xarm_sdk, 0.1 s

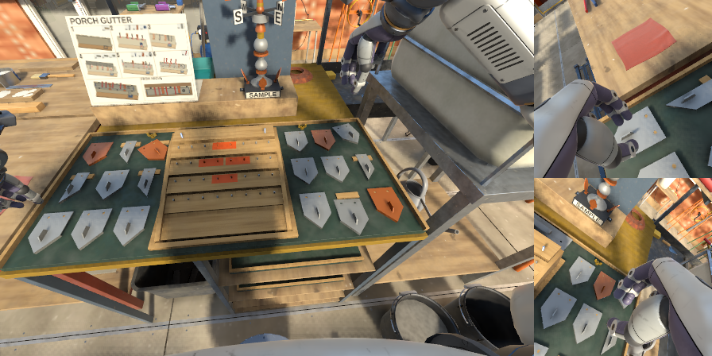R 571 -227 341, 0 0 -100, 100 0 0, 26, tips 15 26 125, 24 67 125, 6 67 125, -10 40 66, -21 39 60. L 460 531 143, 19 -6 -98, -4 -100 5, 26, tips 15 -26 124, 24 -68 125, 7 -68 125, -10 -40 66, -21 -39 59. Base. Camera 127 -6 559, 65 -5 -76, -8 -100 0
right.set_servo_cartesian([570.6, -227.4, 340.9, -180.0, 0.0, 89.9])
right.set_gripper_position(228)
right.move_thumb(15.2, 26.1, 124.5)
right.move_index(23.7, 67.0, 125.3)
right.move_middle(6.0, 66.7, 125.4)
right.move_ring(-9.7, 40.3, 66.3)
right.move_little(-21.5, 38.9, 60.0)
left.set_servo_cartesian([460.0, 530.8, 143.1, 177.1, -11.2, -1.5])
left.set_gripper_position(232)
left.move_thumb(15.0, -26.4, 124.2)
left.move_index(23.6, -67.6, 125.3)
left.move_middle(6.8, -67.7, 125.4)
left.move_ring(-9.6, -40.5, 66.1)
left.move_little(-20.9, -39.4, 59.1)
base.move(0.0, 0.0, 0.0)

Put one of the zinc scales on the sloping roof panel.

right.set_servo_cartesian([570.8, -227.5, 340.8, -180.0, 0.0, 89.9])
right.set_gripper_position(229)
right.move_thumb(15.1, 25.9, 124.5)
right.move_index(23.9, 66.7, 125.5)
right.move_middle(6.0, 66.9, 125.5)
right.move_ring(-9.7, 40.4, 66.5)
right.move_little(-20.4, 38.9, 59.6)
left.set_servo_cartesian([447.8, 549.9, 146.8, 182.0, -8.7, -1.1])
left.set_gripper_position(230)
left.move_thumb(15.2, -26.6, 124.6)
left.move_index(23.2, -67.5, 125.4)
left.move_middle(6.8, -67.8, 125.5)
left.move_ring(-9.6, -40.4, 66.0)
left.move_little(-21.5, -39.6, 59.0)
